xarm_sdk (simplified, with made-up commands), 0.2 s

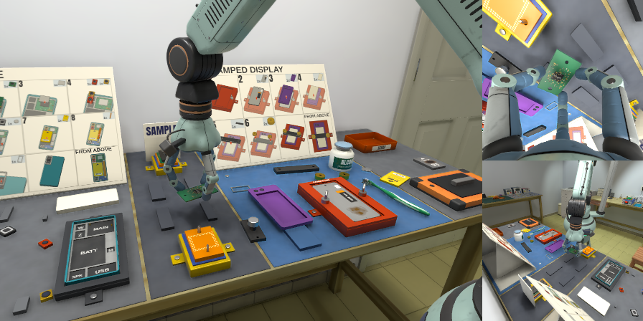R 472 -168 73, 1 0 -100, 81 -58 1, 51, tips 0 -39 146, 26 16 147, -26 16 147. Camera 210 358 393, 28 -87 -41, -95 -32 4
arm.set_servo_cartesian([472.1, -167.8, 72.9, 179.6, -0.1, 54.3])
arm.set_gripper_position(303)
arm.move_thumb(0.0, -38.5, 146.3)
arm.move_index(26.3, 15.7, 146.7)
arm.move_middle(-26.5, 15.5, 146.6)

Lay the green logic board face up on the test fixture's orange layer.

arm.set_servo_cartesian([459.9, -141.3, 73.1, 179.4, 0.0, 75.4])
arm.set_gripper_position(215)
arm.move_thumb(0.0, -32.9, 145.5)
arm.move_index(25.4, 12.7, 146.8)
arm.move_middle(-24.5, 11.7, 145.7)
